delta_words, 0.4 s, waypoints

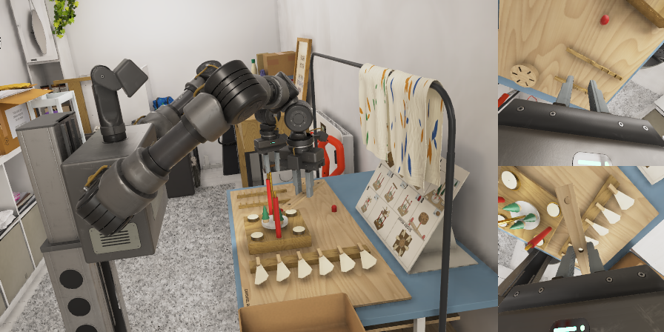R 101 446 1053, 0 100 0, 80 -1 -60, 23. L 32 525 1482, 0 100 -1, -94 0 -34, 28. Base. Camera 1407, -3 32 95, 99 11 0

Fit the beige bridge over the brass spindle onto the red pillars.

R left 53 up 49 away 98 ccw 27 close 10 L near 1 tipaway 0 B500500500
